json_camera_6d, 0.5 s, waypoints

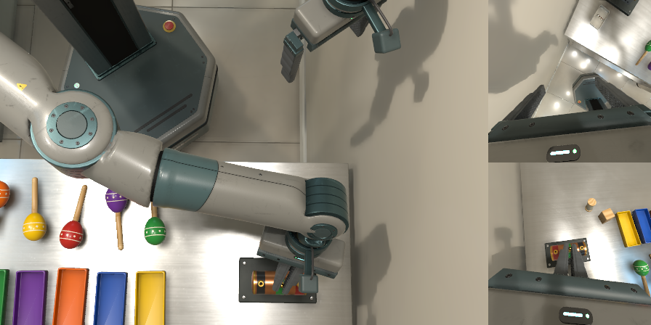R 70 223 821, -14 62 77, -96 -29 5, 7. L 128 -182 724, 0 17 99, -82 56 -10, 128. Camera 963, 0 -17 -99
{"right": {"position": [0.070, 0.223, 0.821], "rotation": [-0.254, 0.734, -0.630, -0.956, -0.288, 0.051], "gripper": 0.007}, "left": {"position": [0.128, -0.182, 0.724], "rotation": [0.573, 0.808, -0.137, -0.819, 0.565, -0.098], "gripper": 0.128}}

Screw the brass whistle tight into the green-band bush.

{"right": {"position": [0.072, 0.223, 0.821], "rotation": [-0.256, 0.734, -0.629, -0.957, -0.286, 0.054], "gripper": 0.022}, "left": {"position": [0.128, -0.182, 0.724], "rotation": [0.573, 0.808, -0.138, -0.819, 0.565, -0.098], "gripper": 0.128}}
